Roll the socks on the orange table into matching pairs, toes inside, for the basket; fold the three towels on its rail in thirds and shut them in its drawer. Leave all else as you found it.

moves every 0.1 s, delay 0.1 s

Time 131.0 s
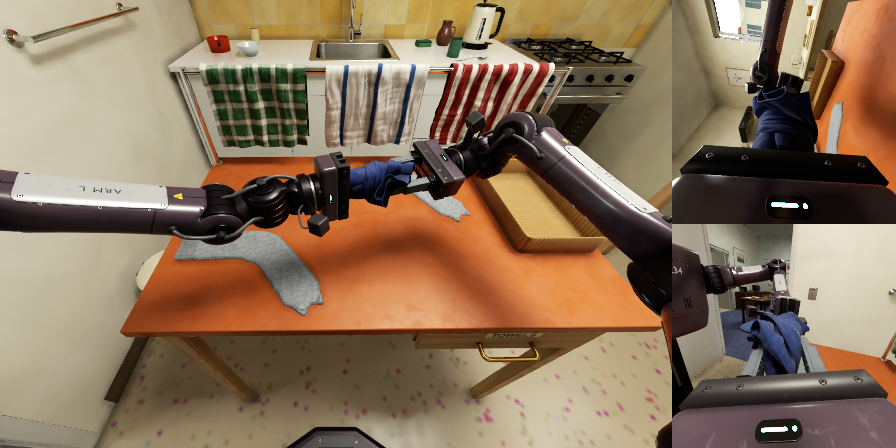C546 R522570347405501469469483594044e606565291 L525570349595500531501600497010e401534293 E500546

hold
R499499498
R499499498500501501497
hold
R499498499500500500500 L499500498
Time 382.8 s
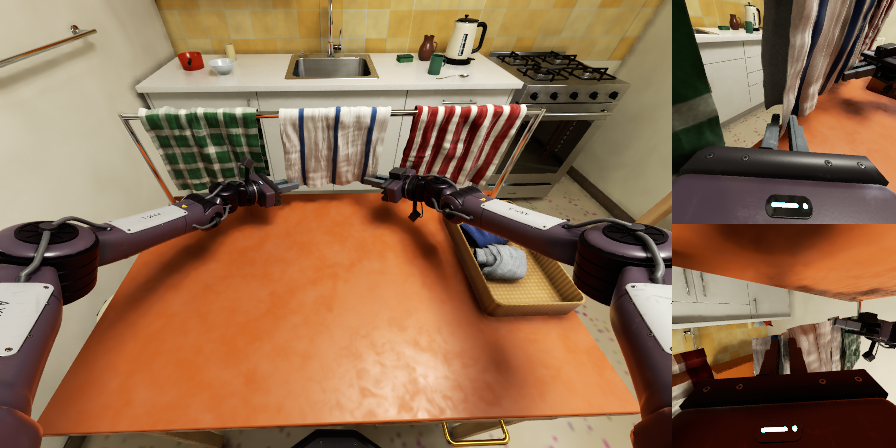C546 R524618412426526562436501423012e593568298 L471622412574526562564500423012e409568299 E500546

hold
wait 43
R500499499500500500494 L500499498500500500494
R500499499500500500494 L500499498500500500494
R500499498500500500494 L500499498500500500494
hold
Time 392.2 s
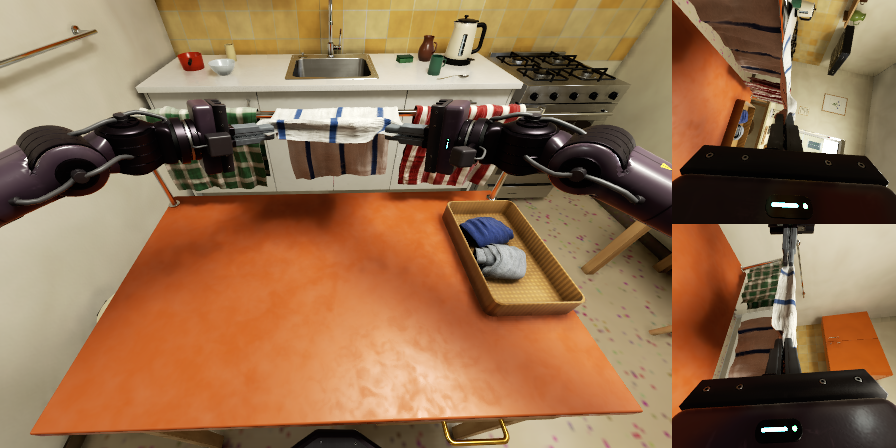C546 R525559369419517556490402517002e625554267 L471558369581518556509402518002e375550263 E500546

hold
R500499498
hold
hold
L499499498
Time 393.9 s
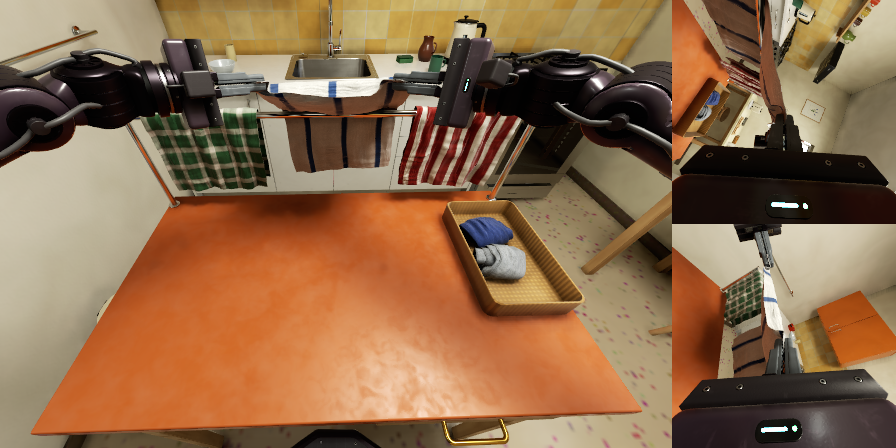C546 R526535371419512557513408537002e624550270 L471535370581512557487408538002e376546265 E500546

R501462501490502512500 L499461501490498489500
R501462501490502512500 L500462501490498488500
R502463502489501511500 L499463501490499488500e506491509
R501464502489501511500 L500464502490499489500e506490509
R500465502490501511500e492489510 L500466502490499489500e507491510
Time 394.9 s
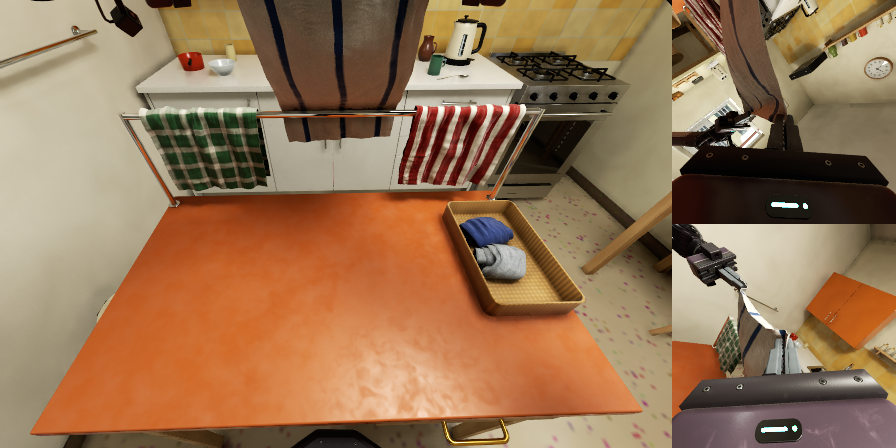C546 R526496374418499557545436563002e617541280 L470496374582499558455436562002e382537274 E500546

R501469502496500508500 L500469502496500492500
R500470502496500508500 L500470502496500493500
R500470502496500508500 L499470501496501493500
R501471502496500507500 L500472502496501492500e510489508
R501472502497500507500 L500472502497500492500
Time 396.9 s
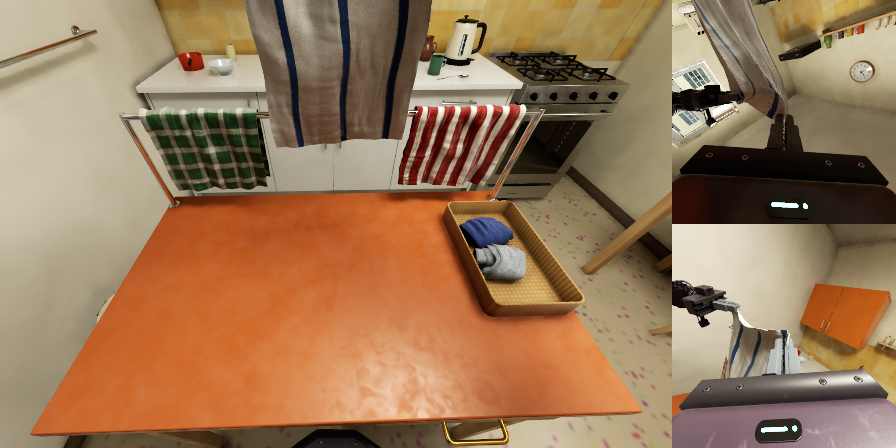C546 R527469378419486557557458571002e607531287 L470469378581486557443458571002e391528282 E500546

hold
hold
hold
hold
hold
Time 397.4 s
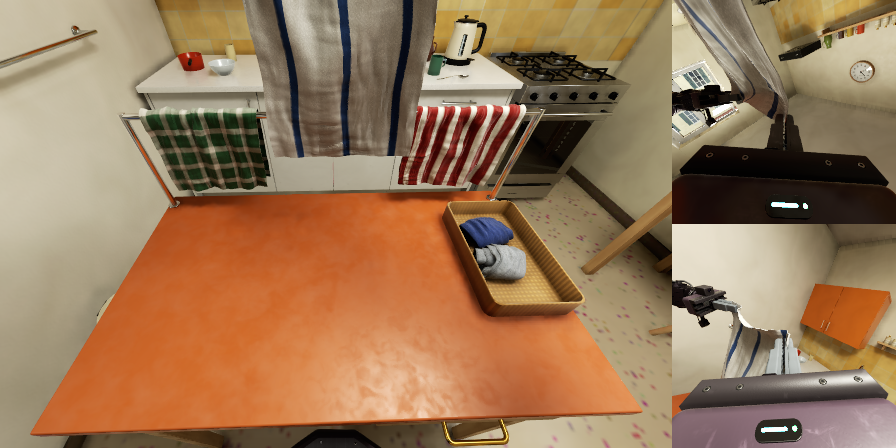C546 R527469378419486557557458571002e607531287 L470469378581486557443458571002e391528282 E500546

hold
hold
hold
hold
hold
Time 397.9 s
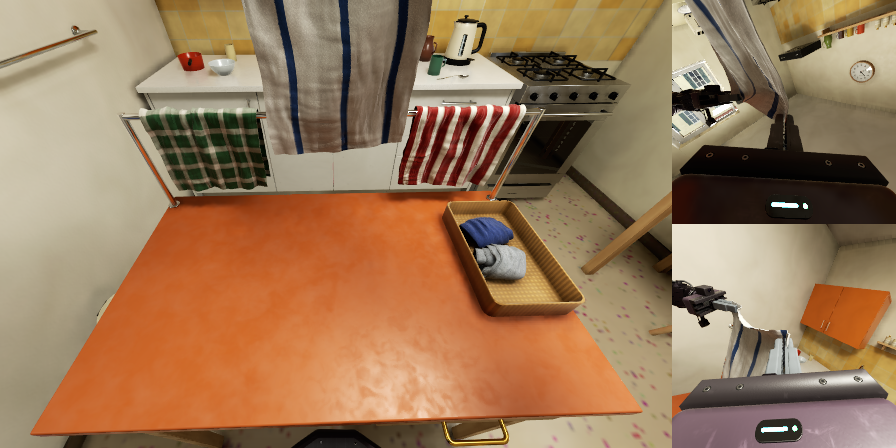C546 R527469378419486557557458571002e607531287 L470469378581486557443458571002e391528282 E500546

hold
hold
hold
hold
hold
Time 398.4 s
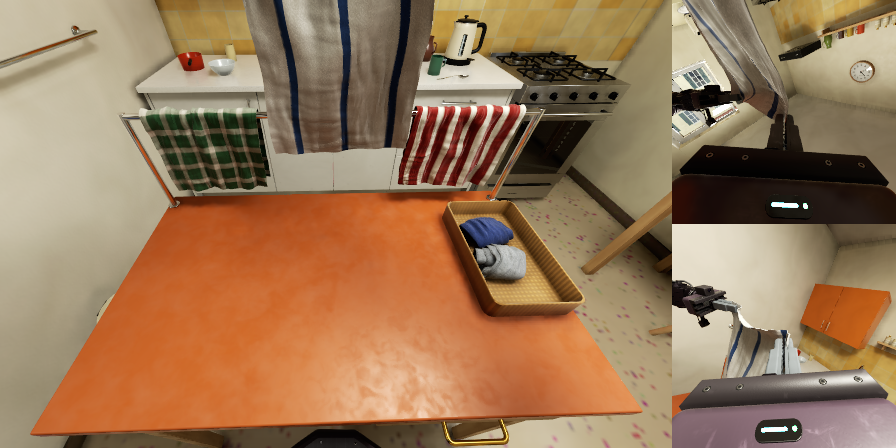C546 R527469378419486557557458571002e607531287 L470469378581486557443458571002e391528282 E500546

hold
hold
hold
hold
hold
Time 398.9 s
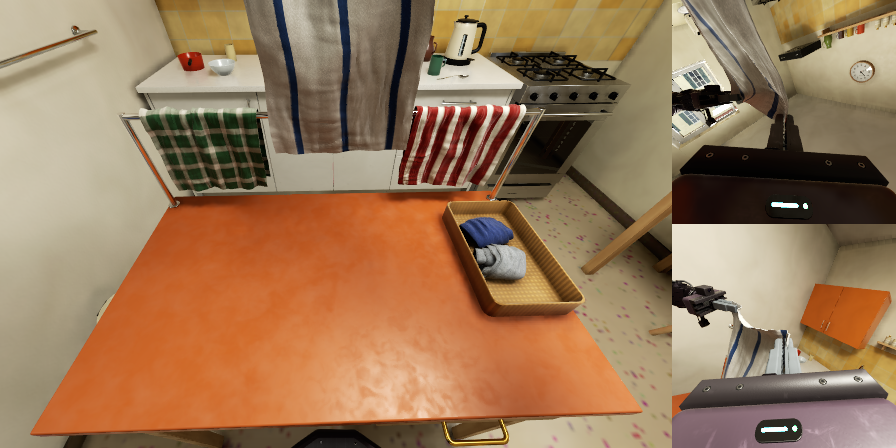C546 R527469378419486557557458571002e607531287 L470469378581486557443458571002e391528282 E500546

hold
hold
hold
hold
hold
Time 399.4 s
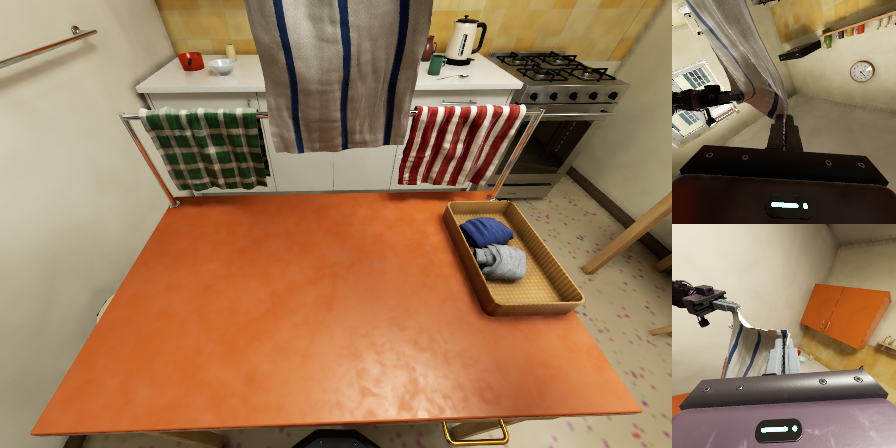C546 R527469378419486557557458571002e607531287 L470469378581486557443458571002e391528282 E500546

hold
hold
hold
hold
hold
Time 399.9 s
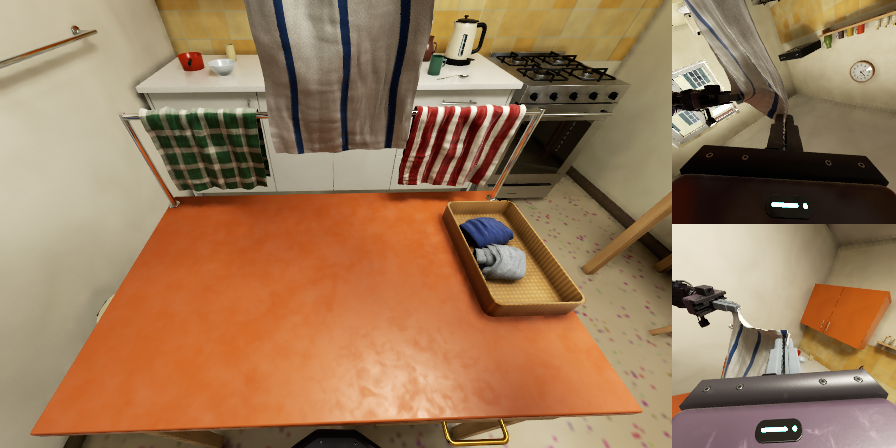C546 R527469378419486557557458571002e607531287 L470469378581486557443458571002e391528282 E500546

hold
R500517504498500499500 L501518504499500501500
R499536509497499499500 L501537509497501501500
R499543511497498499500 L500543511496501501500
R500542509497499499500 L500541509497501502500
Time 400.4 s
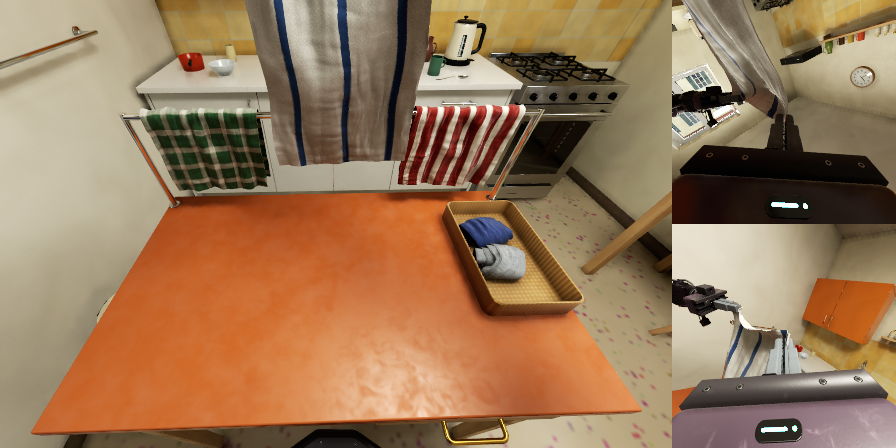C546 R526479381418488557556460572002e608535288 L470479381581488557444460572002e390532282 E500546

R500540505497499498500 L500539505497501502500
R499538502497499498500e506514497 L500538502497501501500
R499537502496499498500e505511497 L501537502497501501500
R500536502496499499500 L500536502496501502500
R500536502497499499500 L500536502496501502500
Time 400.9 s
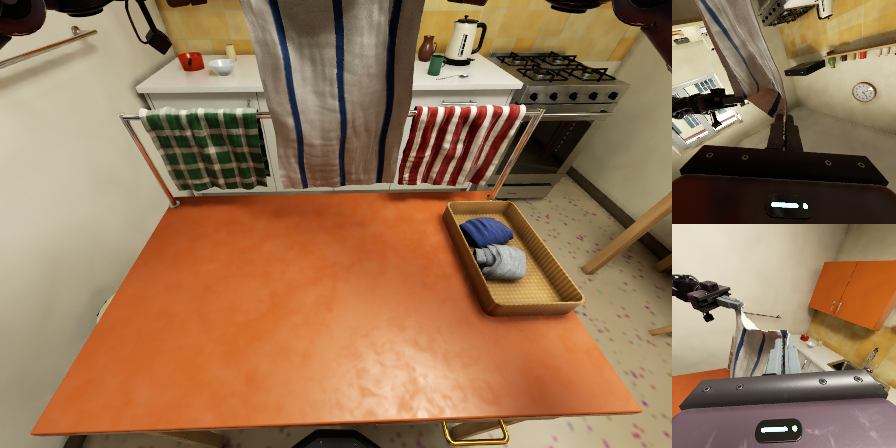C546 R526501384417495556554463576002e612544286 L470501384582494556446463575002e386540281 E500546

R500535501497498498500 L501535501497501502500
R500533500497499498500 L501533500497501501500e498506498
R500532498497499498500 L500532498497502502500e498506498
R500531496497498498500 L499531496497502502500e498507498
R500530495497498497500 L501530495497502503500
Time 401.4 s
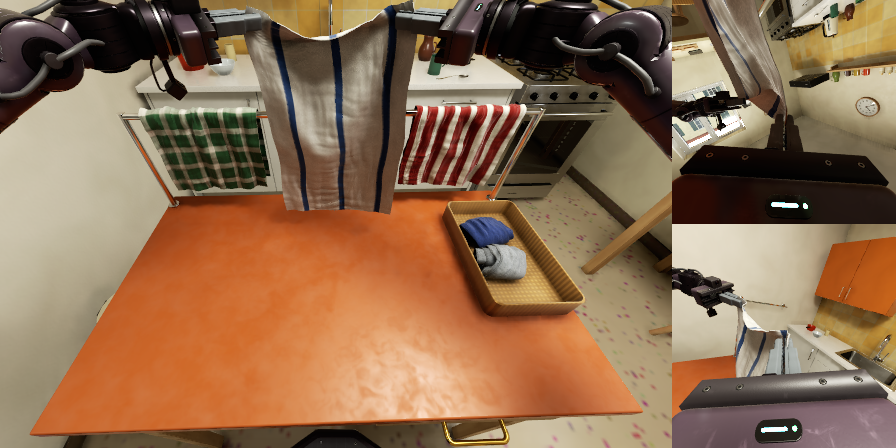C546 R526520385416501554551466579002e615551283 L470520385584501554449465579002e384545278 E500546

R499530493498498497500 L501529493498502503500
R500529490498497497500 L500529491498502503500
R500527488498497497500e505503492 L500528488498503503500
R500526487498498497500 L500526487498503504500
R500526485499498496500 L501526485499502504500
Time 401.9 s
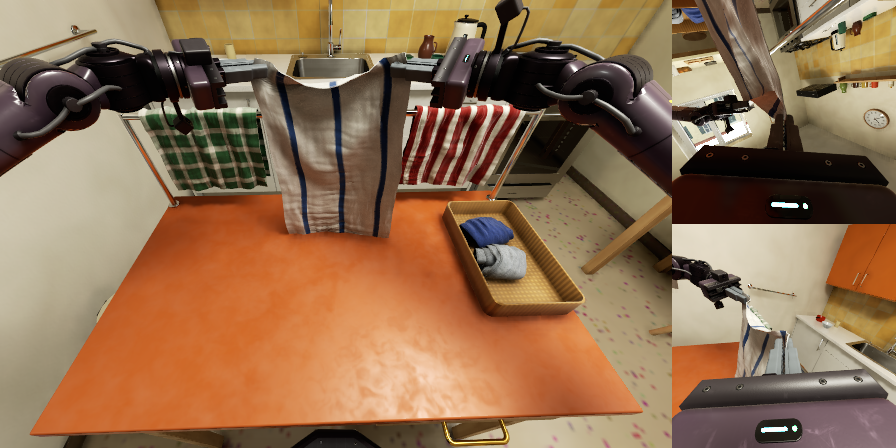C546 R526536380414507550545466583002e618555279 L470537380586508551455466582002e381549275 E500546

R500528482500497495500 L501527482500502505500
R500527478501497495500 L500528478501503505500
R500526475501498495500 L500527475501503505500
R500526471501498495500 L500526471501502505500
R500527468501497495500 L500526469501502505500
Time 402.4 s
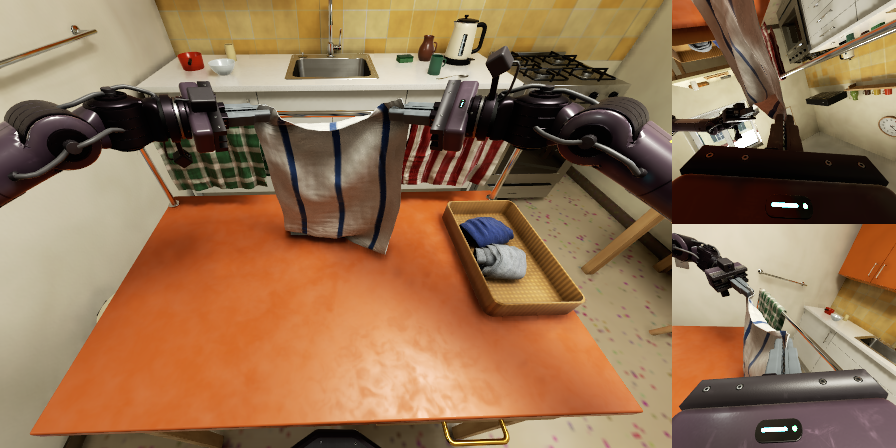C546 R526552370413515547539462584002e623557271 L470552370587515547461461584002e377552267 E500546

R500526467501497495500 L500526467500503504500
R500525467501497496500 L501525467501503504500
R500525467501497496500 L501525467501503505500
R500525467501497495500 L500525467501503505500
R501524468501497495500 L500524468501503505500
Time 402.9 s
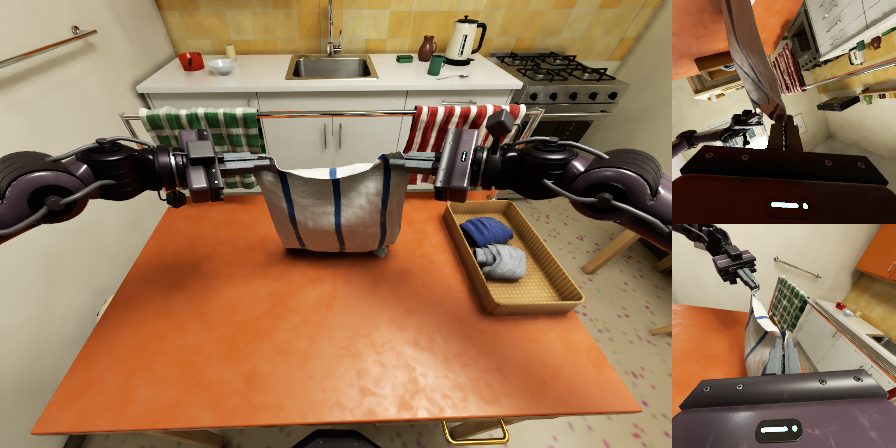C546 R526566352412522543531457585002e628558258 L470566352587522544468457585002e372554255 E500546

R500523470500497495500 L500524470500503505500
R500522472500497496500 L500523472500503504500
R500522474500497496500 L500523473500503504500
R501522474500498496500 L500521474500502504500
R501522474500498496500 L500521474500502504500
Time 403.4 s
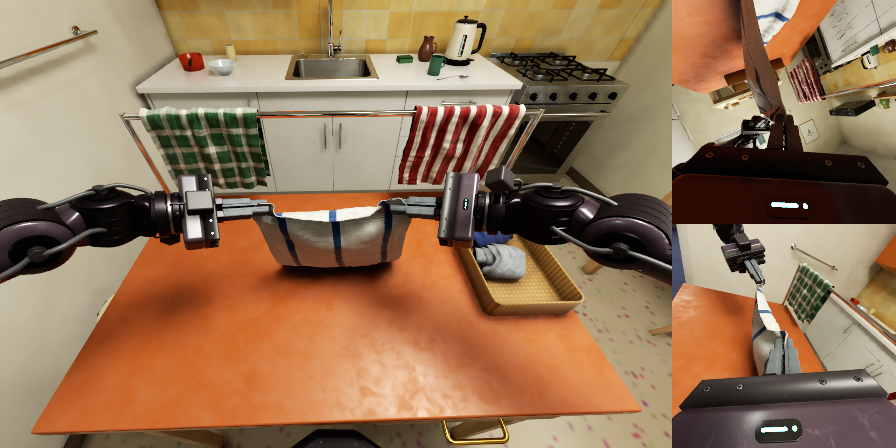C546 R526579337412529539523454586002e631556247 L470580337587529540476454586002e370553244 E500546

R500521474500498497500 L500521474500503503500
R500521475500498497500 L500520475500503503500
R500520475500497496500 L500520476500502504500
R500519475500497496500 L500520476499502504500
R501519475499498496500 L500519475499502504500
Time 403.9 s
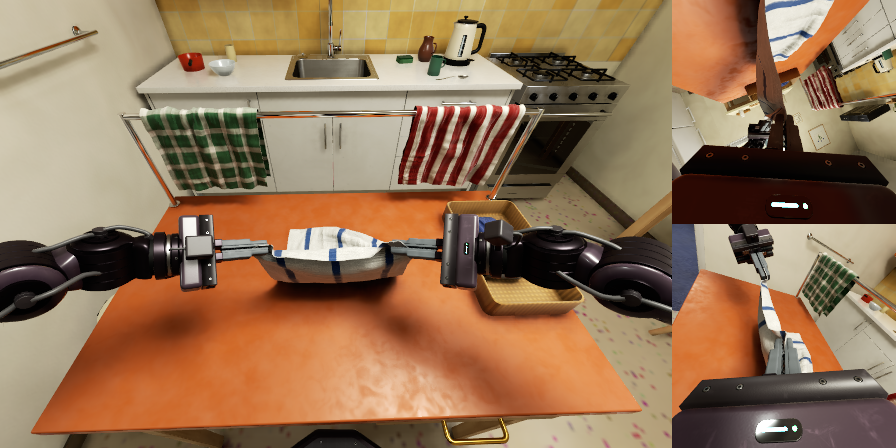C546 R526591323413534536517453587002e632553239 L470591324587534536483453586002e370552235 E500546

R501519476500498496500 L500519475500502504500
R501519476500497496500 L500518476500503504500e500500488
R500518477500498497500 L500517477500503503500e500501489
R500517477500498497500 L500517477500502503500
R501515478500498496500 L499516479500502504500
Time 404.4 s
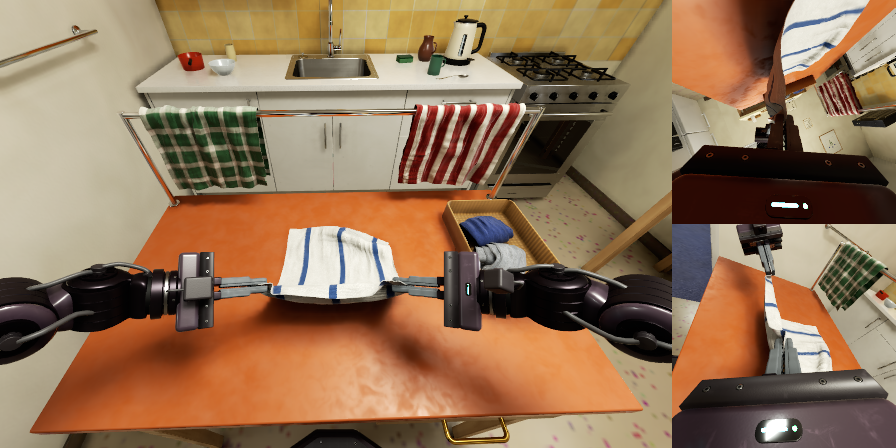C546 R526601311414540532511452587002e632549232 L470601311586540533489452587002e370550227 E500546

R501510486 L500510486
R500503495500499499500 L500503495
hold
hold
hold
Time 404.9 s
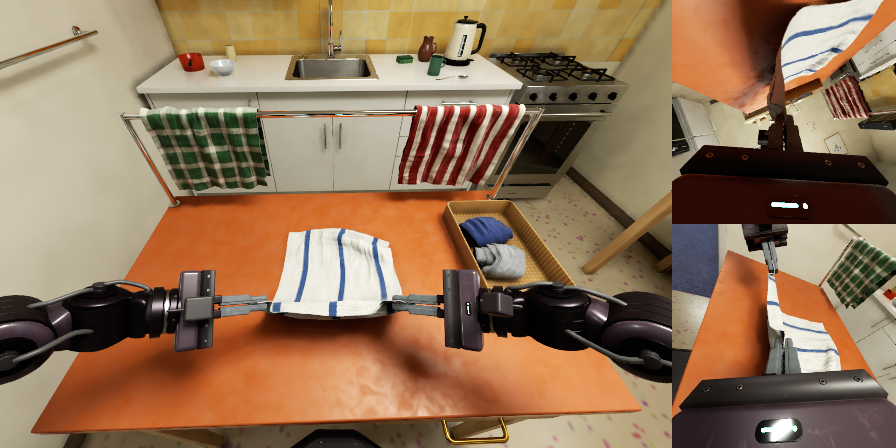C546 R526605306415543530507452588002e632547230 L470605306585543531492452588002e370549225 E500546

hold
R501499499
R501500500
hold
hold
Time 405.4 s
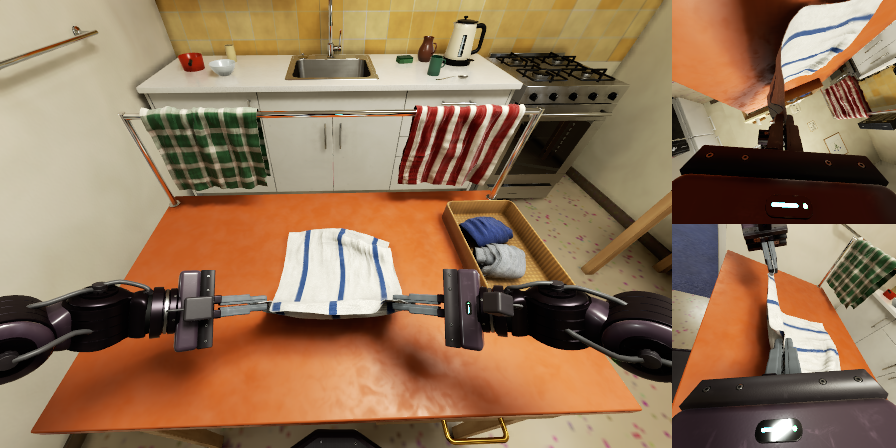C546 R526605306415543530507452587002e632548231 L470605306585543531492452588002e370549225 E500546

hold
R500499499
hold
B495500500
B482500501
B466500501
B454500502
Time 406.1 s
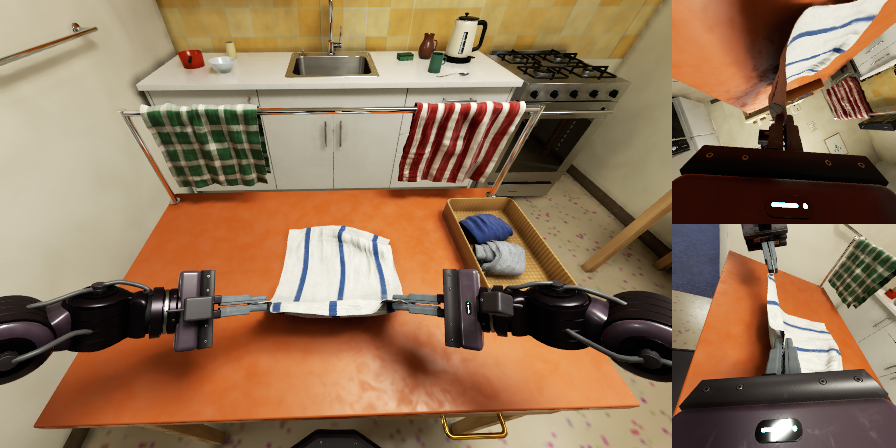C546 R526605305415543530507453588002e632547229 L470606305585543531492453588002e370549224 E500546

B451500502
B455500502
B467500501
B484500500
hold
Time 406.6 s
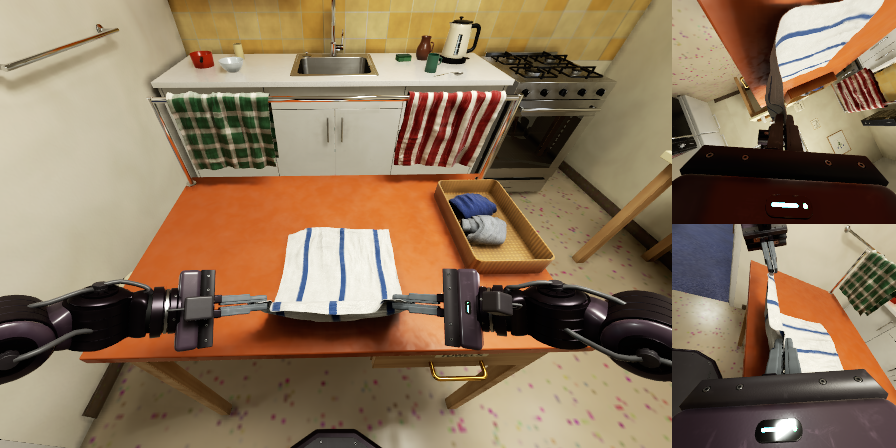C545 R526605308415542531508452587002e632548234 L470605308585542531492452587002e370549229 E500546

hold
hold
hold
hold
hold
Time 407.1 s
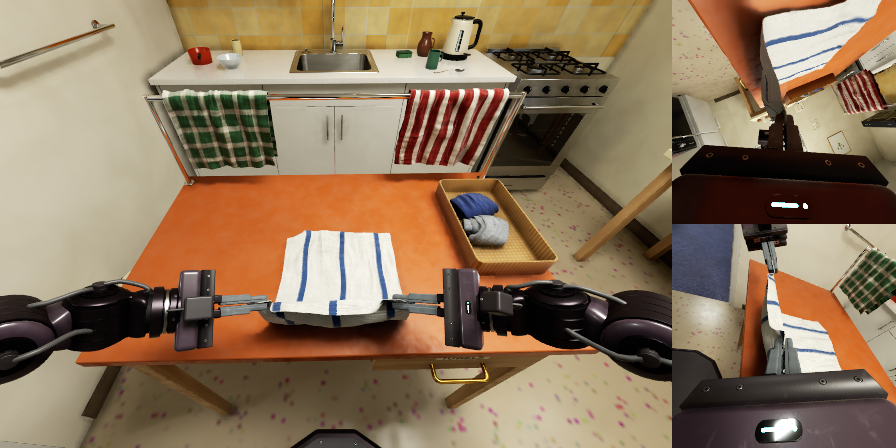C546 R526605306415543530507452588002e632548230 L470605306585543531492452588002e370549224 E500546

hold
hold
hold
hold
hold
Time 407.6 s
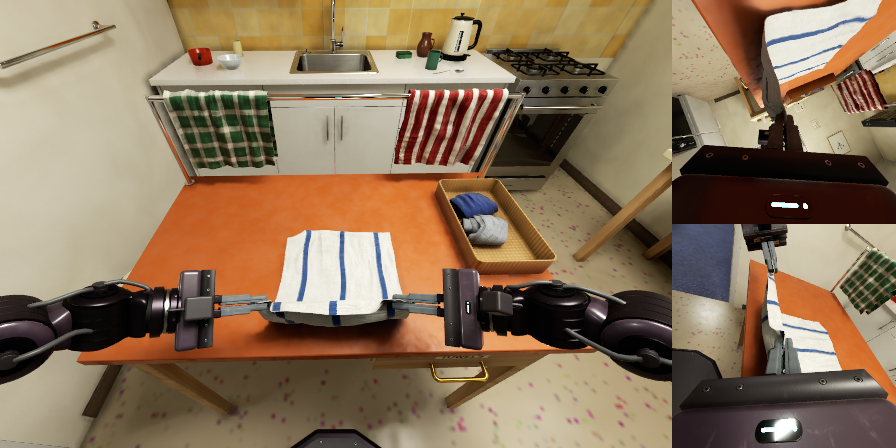C546 R526605307415543530507452588002e632548231 L470605306585543531492452588002e370549225 E500546

R502500503494503501500 L501500503494497499500
R503501509487507502500 L503500509487494498500
R504501511485508502500 L503501512485493498500
R504501511485508502500 L503502511485493498500
R504502510485508502500 L502501510485492498500
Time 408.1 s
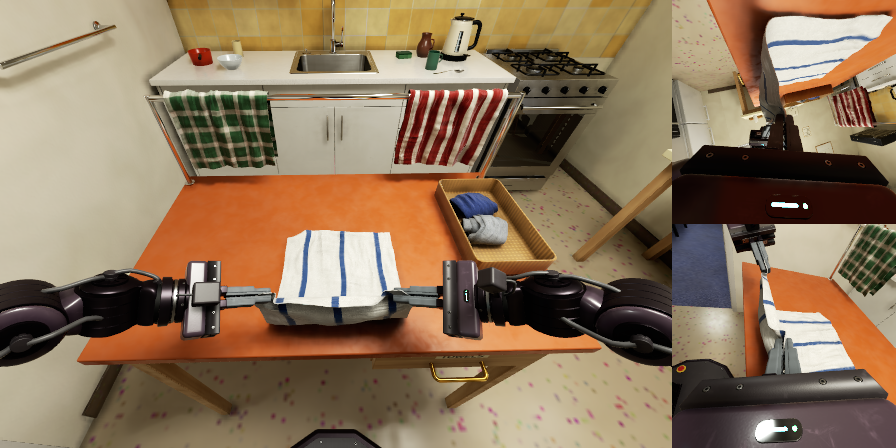C546 R527605310416546531517469594002e632549233 L472606311584546530483469594002e370551229 E500546

R503502509485508502500 L502502510485492499500
R503502509485508502500 L502502510485492498500
R503503510485508502500 L501502510486492498500
R502503510486509502500 L500502510486492498500
R501502510486509501500 L500502510486491498500
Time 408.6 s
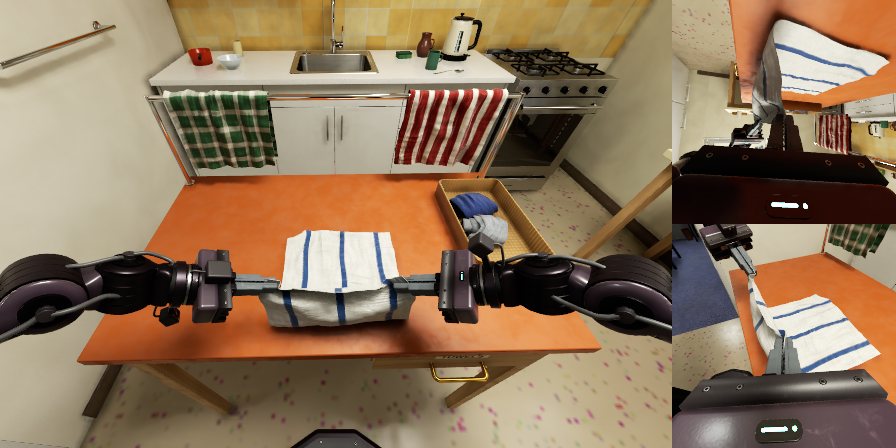C546 R529607317419551529533498594002e632552238 L473607317581551529468497595002e370553238 E500546

R501503510486509501500 L500504510485491499500
R501505511486509502500 L500505510485491499500
R501506511486510502500 L499506511486491499500
R501507510485510501500 L499507511486490499500
R501508510486509501500 L499508510486490499500
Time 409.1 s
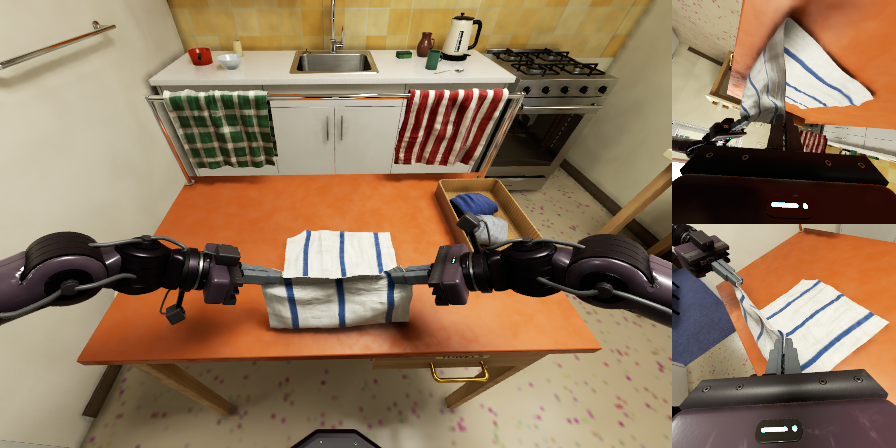C546 R529610323423556529549524584002e632556245 L472610323577557528452524585002e370555246 E500546

R500509510486510501500 L499509510486490499500
R501510510486510501500 L500510510487490499500
R501511510487510501500 L499511510487490499500
R501511510487510501500 L499511509486490499500
R501511509487511501500 L500511508487489499500
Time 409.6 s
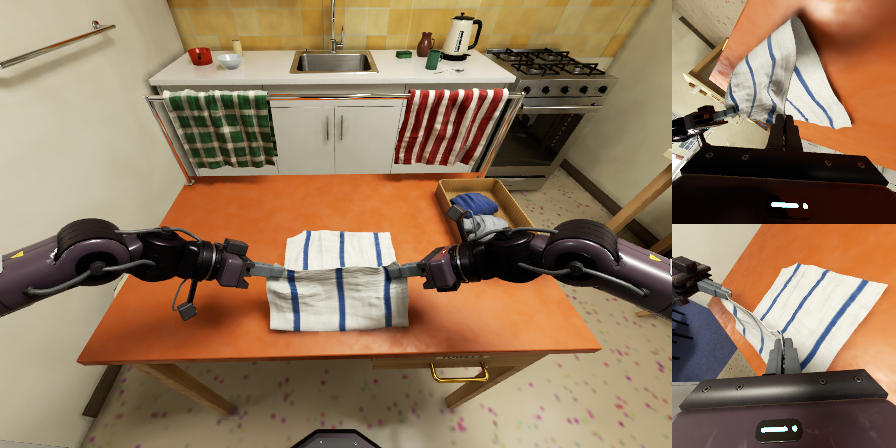C546 R530616329427562527562545564002e630561252 L472616329574562526439545565002e372557254 E500546

R501511508488511501500 L500511508488490499500
R500511507488510501500 L499512508488490499500e505502515
R500513507488509501500 L499513507489490499500e505502514
R501514508489510501500 L499514508489490499500e505503513
R501515507489510501500 L499515507489490499500
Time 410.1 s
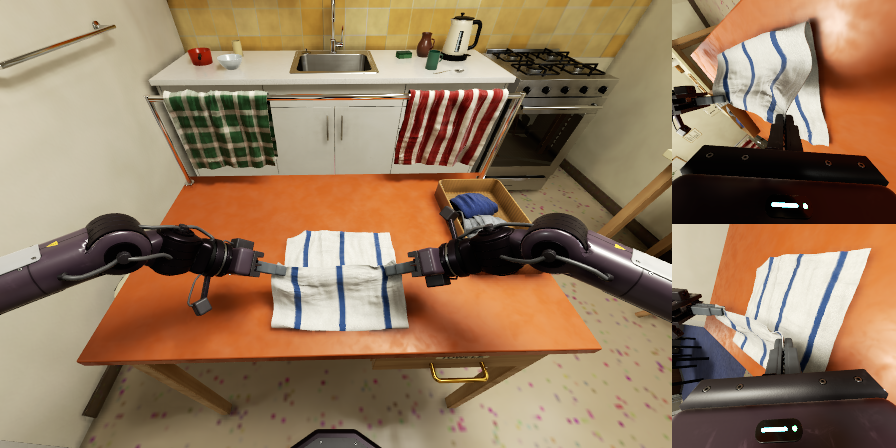C546 R530623334430567526571559539002e627565259 L472623334570567525429559540002e374559261 E500546

R501515506489510501500 L499514506489490499500
R501515505490510501500 L500515504489490499500
R500514504490510501500e496503509 L500514504490490499500
R500513503491510502500e496503508 L500512503491491499500
R500511503492509502500 L499512503492491498500
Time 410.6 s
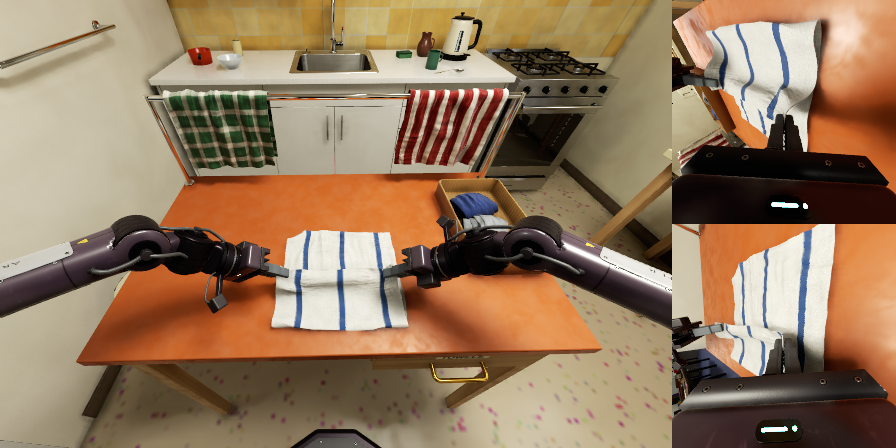C546 R530631337434571525574566512002e625568264 L472631338567571524426566513002e377562266 E500546

R501511501492508503500 L500512502493492497500
R501511501493507503500 L500510501493493497500
R500507500496505502500 L500506500496495499500
R499501500499502500500 L500501500499498500500
R500499499 L500499499
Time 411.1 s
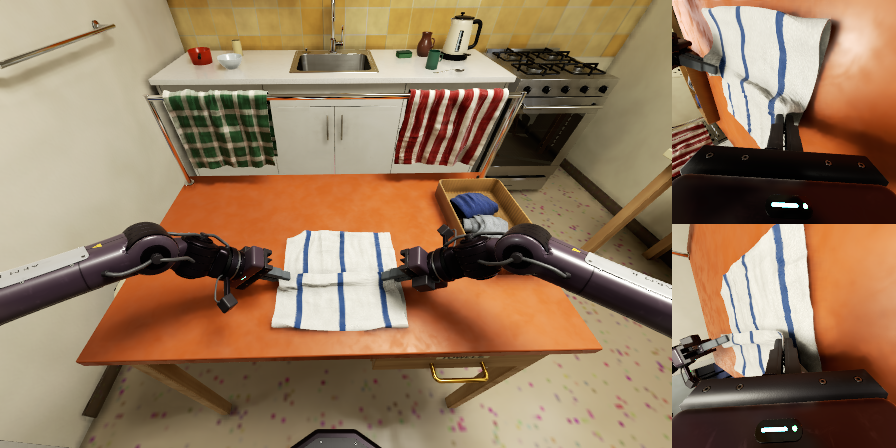C546 R530637338434571525572569495002e624571265 L472637339566571524428569496002e378564267 E500546

hold
hold
R500499499500500500510 L500499499500500500510
R500499499500500500506 L500499499500500500506
hold
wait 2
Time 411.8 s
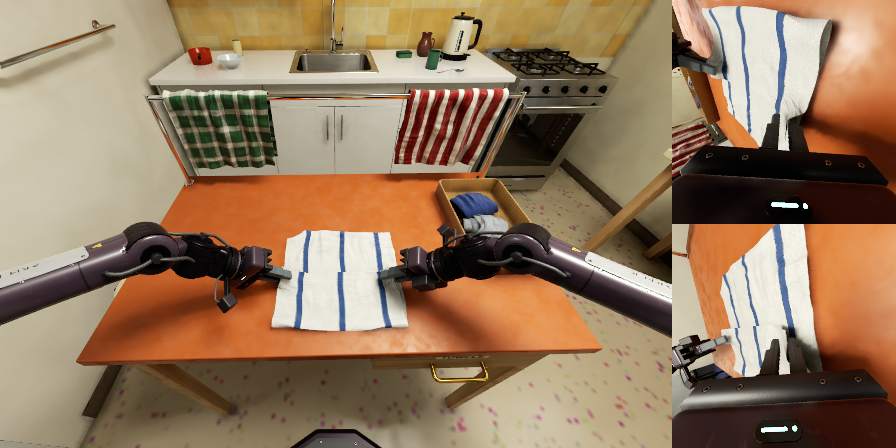C546 R530636338434571525572569495007e624571265 L472636339566571524428569496012e378564268 E500546

hold
R500499499500500500506 L500499499500500500506
hold
R500498499 L500498499
hold
R500499499500500500506 L500499499500500500507
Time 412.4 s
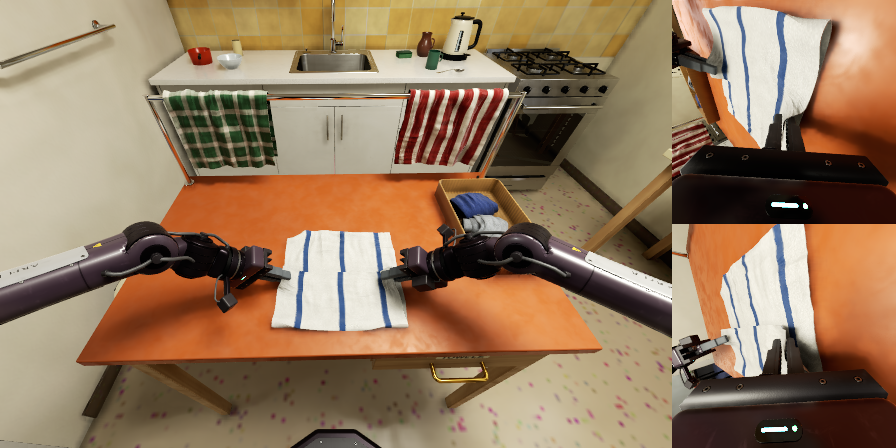C546 R530636338434571525572569495012e624571265 L472636339566571524428569496011e378564268 E500546

R500499499 L500499499
R500498499 L500498499
R503496499 L497497499
R507495498500500500503 L493495498500500500503
R512493496 L488493496
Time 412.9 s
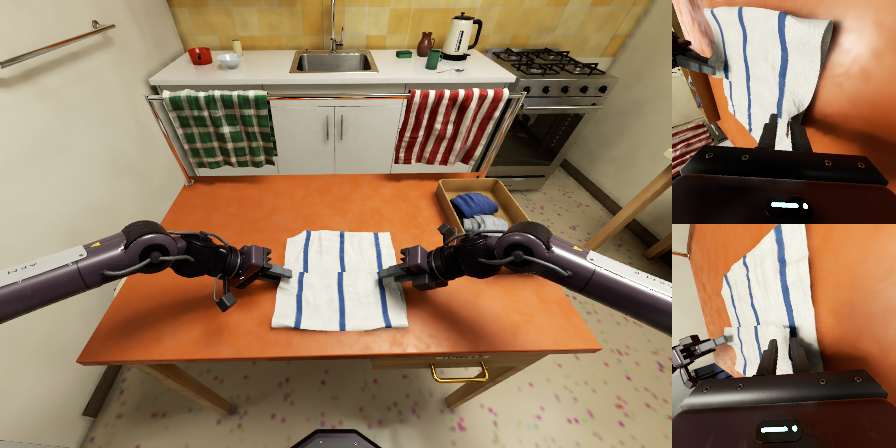C546 R531635338434571525572569495018e624570264 L471636339566571524428569496018e378564267 E500546

R516491495 L484491495
R516490495 L484490495
R513490496 L487490496
R508493498 L492493498
L497497499
